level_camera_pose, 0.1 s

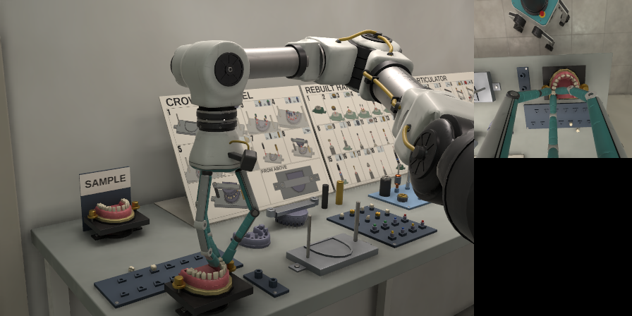R -25 348 733, 2 100 -2, -100 1 -7, 7, tips 0 -10 200, 10 6 200, -7 4 200. Base. Camera 417, 0 25 97, 100 -1 0
R494587433502600498400501493007t500500500i500500500m500500500 B500500500

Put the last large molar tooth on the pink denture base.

R494587433502600498400502493008t500499500i501500500m499500500
